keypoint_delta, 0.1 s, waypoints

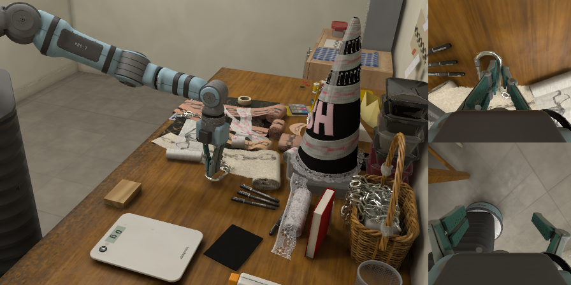R -676 711 528, 0 100 0, -90 0 -44, 120. L 14 655 1048, 0 100 0, -83 0 56, 9. Camera 700, 2 48 88, 100 -4 0

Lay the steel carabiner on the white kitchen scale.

R500500500 L492494484508501495493501505
